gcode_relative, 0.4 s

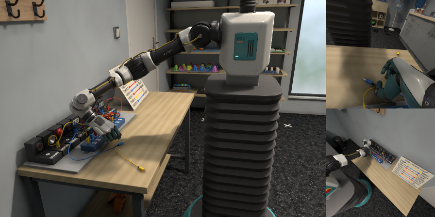R 189 -559 775, -40 18 -90, 40 91 0, 11, tips 17 29 106, 17 66 107, 7 43 74, -9 41 66, -21 39 60. Base. Camera 1187 -62 1307, -91 -24 -34, -24 97 -3

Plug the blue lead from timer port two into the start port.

G91 G1 X-5.5 Y1.8 Z-6.0 A0.0 B-0.2 C-0.7 S11.6
